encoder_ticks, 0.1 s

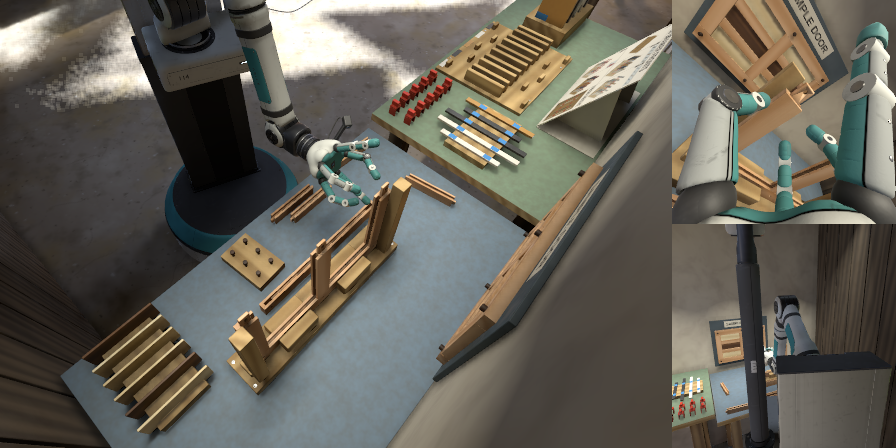R joints -16 40 121 -7 -73 94, 701 209 249, 93 38 1, 38 -93 -4, 61, tips 0 -39 147, 105 -34 136, 23 30 147, -21 31 146, -105 -34 136. Torso joints 649. Base. Camera 1134 -108 934, -46 27 -85, 44 90 5
1871,2508,3428,1970,1223,3123,61,0,-39,147,105,-34,136,23,30,147,-21,31,146,-105,-34,136,649,0,0,2048

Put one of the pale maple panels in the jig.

1873,2428,3454,1967,1276,3130,59,0,-37,147,112,-36,130,22,31,146,-22,30,147,-111,-36,130,649,0,0,2048
